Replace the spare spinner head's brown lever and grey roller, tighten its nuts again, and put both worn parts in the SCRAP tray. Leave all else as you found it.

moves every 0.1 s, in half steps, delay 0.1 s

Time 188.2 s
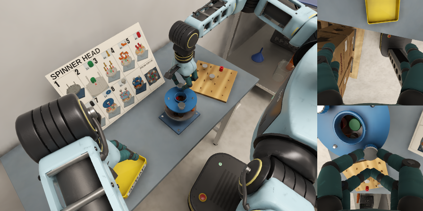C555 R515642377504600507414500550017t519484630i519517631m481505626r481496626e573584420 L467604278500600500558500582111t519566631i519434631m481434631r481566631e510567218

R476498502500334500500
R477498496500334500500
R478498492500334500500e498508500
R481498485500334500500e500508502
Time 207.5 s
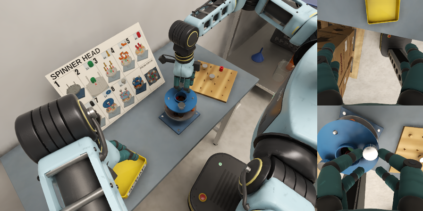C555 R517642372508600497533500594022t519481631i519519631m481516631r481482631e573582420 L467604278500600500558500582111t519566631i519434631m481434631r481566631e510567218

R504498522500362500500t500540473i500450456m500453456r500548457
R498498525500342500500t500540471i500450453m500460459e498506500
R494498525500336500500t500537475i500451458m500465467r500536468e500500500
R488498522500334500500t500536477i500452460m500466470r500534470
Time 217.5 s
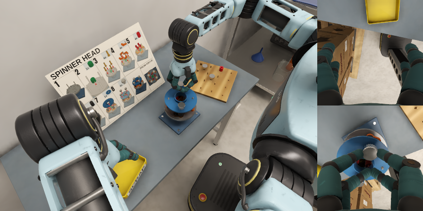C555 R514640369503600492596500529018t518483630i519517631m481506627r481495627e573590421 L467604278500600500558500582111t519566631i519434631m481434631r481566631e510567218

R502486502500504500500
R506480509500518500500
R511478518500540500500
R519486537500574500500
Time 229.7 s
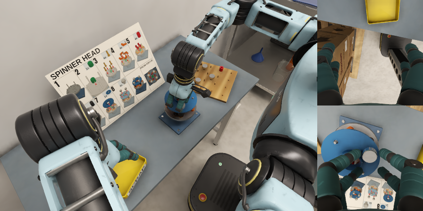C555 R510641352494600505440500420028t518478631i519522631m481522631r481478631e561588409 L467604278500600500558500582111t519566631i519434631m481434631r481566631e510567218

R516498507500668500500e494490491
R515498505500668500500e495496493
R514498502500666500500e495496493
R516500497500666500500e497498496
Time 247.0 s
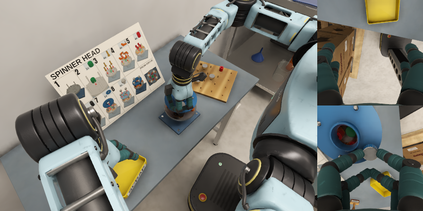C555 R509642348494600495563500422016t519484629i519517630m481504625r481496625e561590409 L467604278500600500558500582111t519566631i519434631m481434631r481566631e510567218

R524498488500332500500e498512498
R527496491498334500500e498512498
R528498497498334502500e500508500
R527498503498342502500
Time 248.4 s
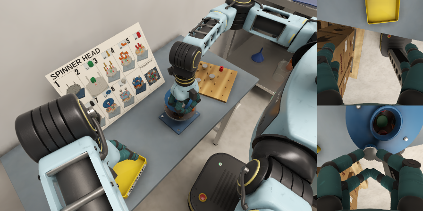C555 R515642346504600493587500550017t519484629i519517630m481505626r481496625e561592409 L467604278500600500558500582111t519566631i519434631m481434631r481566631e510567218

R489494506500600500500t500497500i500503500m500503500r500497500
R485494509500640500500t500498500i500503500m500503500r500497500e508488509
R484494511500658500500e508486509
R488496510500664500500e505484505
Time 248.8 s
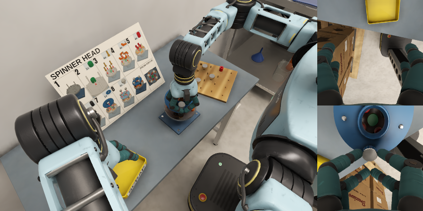C555 R513641347500600492600500502023t519480630i519520630m481508626r481492626e561592410 L467604278500600500558500582111t519566631i519434631m481434631r481566631e510567218

R490498510500666500500m500502500r500498500e502484502
R492498510500666500500t500499501m500508503r500492503e500484498
R494498511500668500500t500498501i500501501m500511504r500489504e500484498
R496498513500668500500t500498501i500502501m500511504r500489504e497486494
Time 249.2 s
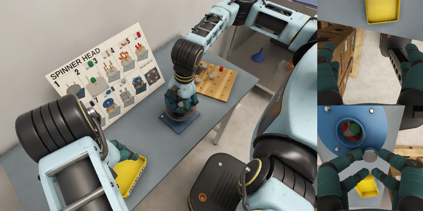C555 R510641349494600495556500417025t519479630i519521630m481514628r481487628e562589411 L467604278500600500558500582111t519566631i519434631m481434631r481566631e510567218

R500498514500668500500r500492503e497486494
R502500514500666500500t500499500m500505501e497482492
R506500513500666500500m500503501r500497501e494486491
R508500513500666500500e492488487
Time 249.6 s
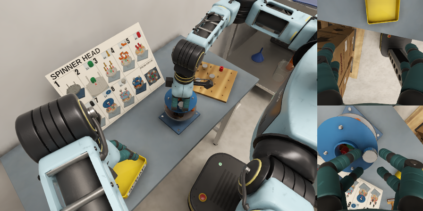C555 R510641351493600502470500405028t519478631i519522631m481521630r481479631e562586410 L467604278500600500558500582111t519566631i519434631m481434631r481566631e510567218

R510498512500668500500e494490491
R512498510500668500500r500499500e492490487
R516498507500668500500e494490491
R515498504500666500500e494492491
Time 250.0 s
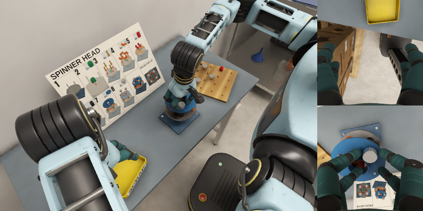C555 R511641353498600507407500464028t519478631i519522631m481522631r481478631e561585408 L467604278500600500558500582111t519566631i519434631m481434631r481566631e510567218

R516498501502666500500e494492491
R516500497500666500500e497494494
R515500495500668500500e497494494
R519502495500668500500e502494502
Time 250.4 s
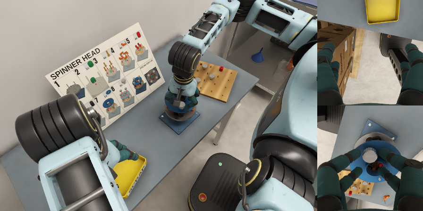C555 R513641353504600507413500550028t519478631i519522631m481522631r481478631e560583408 L467604278500600500558500582111t519566631i519434631m481434631r481566631e510567218

R521502492500668500500
R523502490500666500500
R518502485500658500500
R512502488500618500500
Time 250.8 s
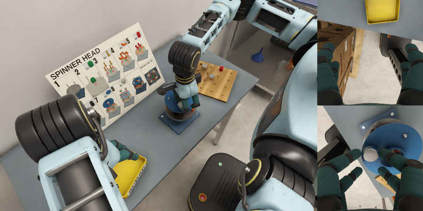C555 R516641351508600501484500599028t519478631i519522631m481522631r481478631e562583409 L467604278500600500558500582111t519566631i519434631m481434631r481566631e510567218

hold
hold
hold
R502498500500502500500
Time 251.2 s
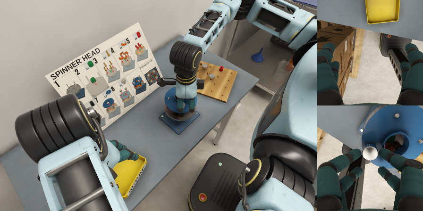C555 R517641350508600499514500599028t519478631i519522631m481522631r481478631e562583409 L467604278500600500558500582111t519566631i519434631m481434631r481566631e510567218

hold
Rt500504500i500495500m500495500r500505500
hold
R502500502500498500500i500495500m500495500
R502500502500496500500t500504500i500499500m500496500r500504500
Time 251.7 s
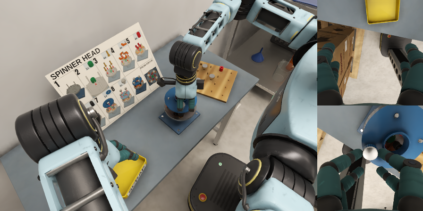C555 R517641350508600499514500599022t519481631i519519631m481518631r481482631e562583409 L467604278500600500558500582111t519566631i519434631m481434631r481566631e510567218

R503500504500488500500t500502499i500494498m500495498r500504498
R503500508500448500500t500509497i500484494m500487495r500513495e500496498
R501500516500400500500t500514494i500475489m500479490r500521490
R497500521500362500500t500516494i500474488m500479490r500521490
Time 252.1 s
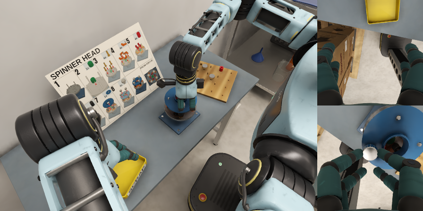C555 R517641350509600500501500600019t519482630i519518631m481511629r481489629e562583409 L467604278500600500558500582111t519566631i519434631m481434631r481566631e510567218

R494500521500342502500t500517494i500474488
R489498520500336502500r500513494e498510500
R485498517500334502500e500506502
R482498513502334500500i500474488e498504498
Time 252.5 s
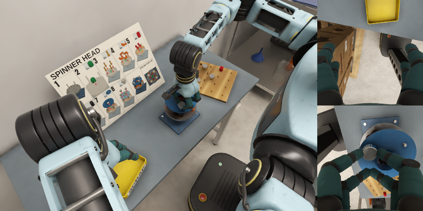C555 R515641354505600506420500560018t519483630i519517631m481505627r481494627e562584409 L467604278500600500558500582111t519566631i519434631m481434631r481566631e510567218

R479498508502334500500e498504498
R478500502500334500500e498506498
R477500498500334500500e498506498
R478500492500332500500
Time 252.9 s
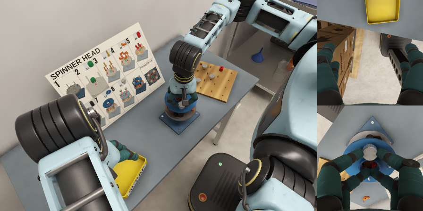C555 R511641355498600508403500476018t519483630i519517631m481505627r481494627e561585409 L467604278500600500558500582111t519566631i519434631m481434631r481566631e510567218

R482498487500332502500
R485498482500332502500
R490498479500334502500e500510502
R494498477500334502500e498508498
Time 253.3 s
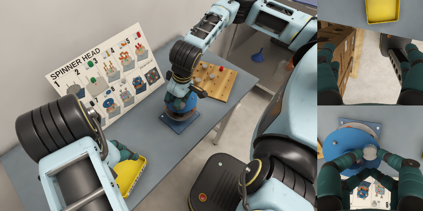C555 R508641352493600503458500409018t519483630i519517631m481505627r481495627e561587409 L467604278500600500558500582111t519566631i519434631m481434631r481566631e510567218

R500500476500334500500
R506500477500334500500
R510500478500334500500
R515498479500334500500e500514502
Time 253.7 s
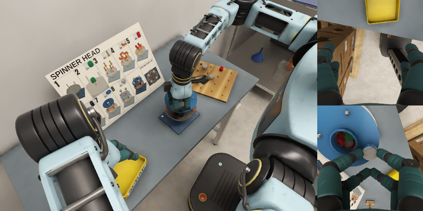C555 R508641348493600497544500410018t519483630i519517631m481505627r481494627e561589409 L467604278500600500558500582111t519566631i519434631m481434631r481566631e510567218

R519498482500332500500e498510498
R524498488498332500500e498512498
R527498491498332500500e498512498
R526498498498334500500e498512498
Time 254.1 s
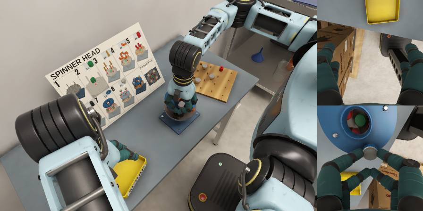C555 R511641346499600492598500478018t519483630i519517631m481505627r481494627e561591409 L467604278500600500558500582111t519566631i519434631m481434631r481566631e510567218

R527498501500342500500e498512498
R521496504500382500500e500506500
R513492504
hold
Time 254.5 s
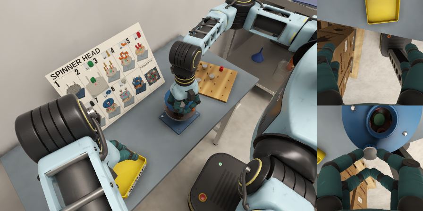C555 R514641346504600493590499543018t519483630i519517631m481505627r481494627e561592409 L467604278500600500558500582111t519566631i519434631m481434631r481566631e510567218

hold
hold
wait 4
R504498501
hold
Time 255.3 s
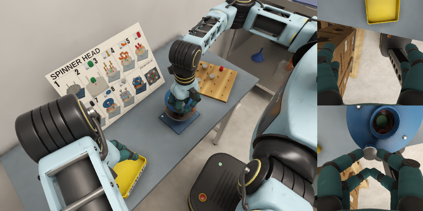C555 R515640346505600493587499549018t519483630i519517631m481505627r481494627e561592409 L467604278500600500558500582111t519566631i519434631m481434631r481566631e510567218

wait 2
R502494502
R503488504500502500500
R502478514500516500500
R501470530500538500500
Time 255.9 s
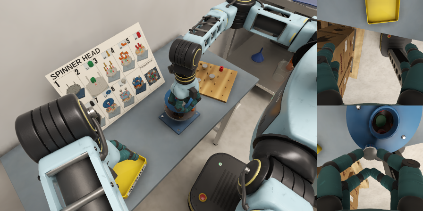C555 R515639347505600493588499548018t519483630i519517631m481505627r481494627e561591409 L467604278500600500558500582111t519566631i519434631m481434631r481566631e510567218

R500472559500572502500
R496478584500602502500e547486549
R496490608500628500500e561488558
R495502623500642500500
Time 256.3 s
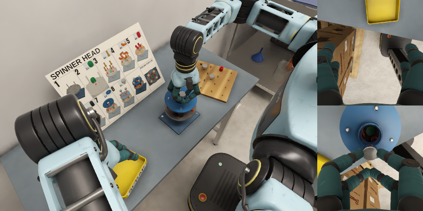C555 R514635358500600492600500504018t519483630i519517631m481505627r481494627e568589416 L467604278500600500558500582111t519566631i519434631m481434631r481566631e510567218

R496514631500650500500
R497524636500654500500
R500532638500654500500e569508545
R502538642500654500500e570508541
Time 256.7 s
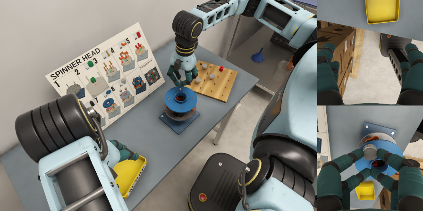C555 R513638378494600493572500430018t519483630i519517631m481505627r481494627e579590425 L467604278500600500558500582111t519566631i519434631m481434631r481566631e510567218

R506544641502654500500e560510532
R510550640502654500500e562516530
R514554640502654500500e553520523
R520558641500654500500e550520520
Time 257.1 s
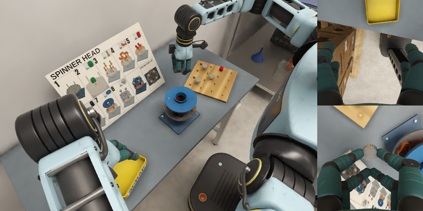C555 R513645398492600499507500400018t519483630i519517631m481505627r481494627e587592429 L467604278500600500558500582111t519566631i519434631m481434631r481566631e510567218

R524562636500654500500e543522513
R528564629500654500500e537522512
R530570613502650500500e526522508
R531574594502640500500
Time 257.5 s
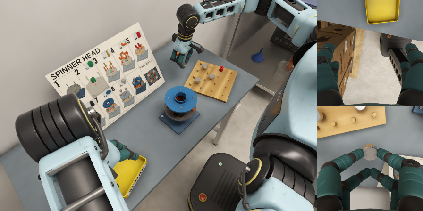C555 R517656421495600505424499435018t519483630i519517631m481505627r481494627e596596432 L467604278500600500558500582111t519566631i519434631m481434631r481566631e510567218

R526568567502614500500
R520554543502584500500
R512534522500550502500
R508516509500526500500
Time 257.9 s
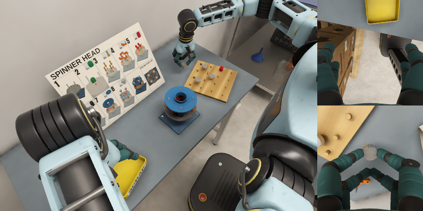C555 R521665430499600508402500482018t519483630i519517631m481505627r481494627e597599432 L467604278500600500558500582111t519566631i519434631m481434631r481566631e510567218

hold
R502500500
hold
hold
hold
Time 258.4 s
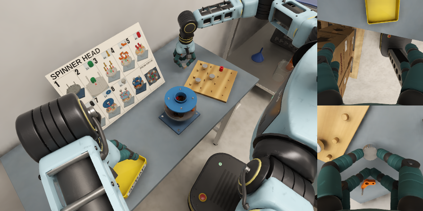C555 R521666430499600508401500486018t519483630i519517631m481505627r481494627e597600432 L467604278500600500558500582111t519566631i519434631m481434631r481566631e510567218

hold
R502506500
R502516498500500502500
R502534498
R502548498
R502546500
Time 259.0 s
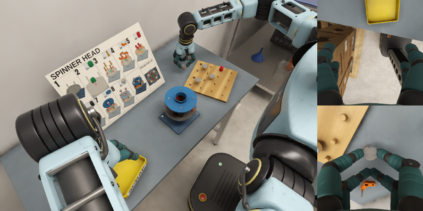C555 R521669430499600508401500486018t519483630i519517631m481505627r481494627e597601432 L467604278500600500558500582111t519566631i519434631m481434631r481566631e510567218

R502536500
R504522499
hold
hold
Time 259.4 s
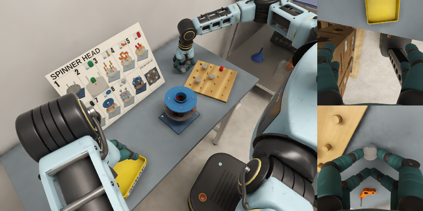C555 R521675430499600508401500486018t519483630i519517631m481505627r481494627e596603432 L467604278500600500558500582111t519566631i519434631m481434631r481566631e510567218

R502500500
hold
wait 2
Le490514500
Le482526499
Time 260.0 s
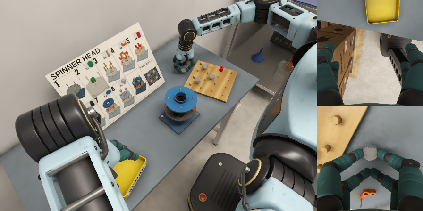C555 R521675430498600508401500486018t519483630i519517631m481505627r481494627e596603432 L467604278500600500558500582111t519566631i519434631m481434631r481566631e510567218

Rt500511496i501482493m500491496r500508496 L504502499t500492500i500508500m500508500r500492500e477536498
Rt500503499i500496499m500498499r500502499 L508510501500504500500t500488500i500512500m500512500r500488500e483532497
Rt500498500i500502500m500501500r500498500 L517524503500508500500t500488500i500512500m500512500r500488500e491532493
Rt500496500i500503500m500503500r500496500 L529542505500514500500t500489500i500511500m500511500r500489500
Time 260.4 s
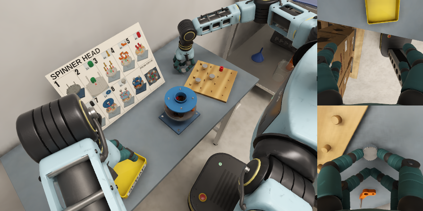C555 R521675430498600508401500486020t519483631i519518631m481506627r481494627e596603432 L467604278500600500558500581099t519557631i519442631m481442631r481558631e507573217

Rt500493500i500506500m500509501r500491501 L540562509500522500500t500489500i500511500m500511500r500489500
Rt500493500i500506499m500512502r500488502 L552582517500530500500t500489500i500511500m500511500r500489500e493568485
R502498500t500497501i500504500m500513503r500488503 L558594531500536500500t500489500i500511500m500511500r500489500
R502492500i500501500m500510503r500490503 L561594548500540500500t500489500i500511500m500511500r500489500
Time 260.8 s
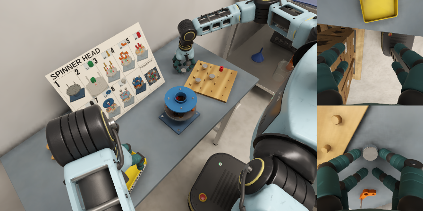C555 R521675430498600508401500486032t519475631i519524631m481515628r481485628e596603432 L473614280500600500567500574074t519544631i519454631m481454631r481546631e506583215

R506480499t500501500m500507502 L558584567500540498500t500489500i500511500m500511500r500489500e439618537
R512460500r500496501 L550568591502540498500t500495500i500511500m500511500r500489500e407668583
R524438496 L542550614502540500500t500495500i500505500m500505500r500495500e395658620
R547414492498500498500 L538534636500538502500i500504500m500504500r500496500e399602641
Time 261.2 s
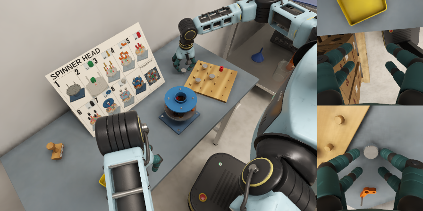C555 R522672430498600508401499486032t519476631i519524631m481523631r481477631e598602433 L481627290501600500581499558051t519534631i519466631m481466631r481534632e496602223

R575398487494500499500 L540520649500538502500t500492498i500510498m500510498r500490498e410548650
R601388485491500497500 L545512655500538502500t500499500i500502500m500502500r500498500e421510656
R617386482489502498500m500501500 L549510654500536502500e436492647
R620390479489502498500 L553510651500536502500e450474643
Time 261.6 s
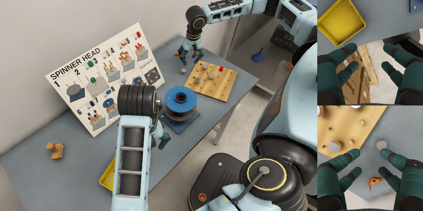C555 R532657428498600506401499486032t519476631i519524631m481523631r481477631e612596435 L487631313501600500592500540041t519529631i519471631m481471631r481528631e483608247

R612398481491502497500 L558512648502536500500i500498500m500498500r500502500e463458640
R592418482493500497500 L564514645502536500500e475446638
R567440486495500497500 L571514640502536500500e486434632
R541466491495500497500 L574514633504534499500e497432626
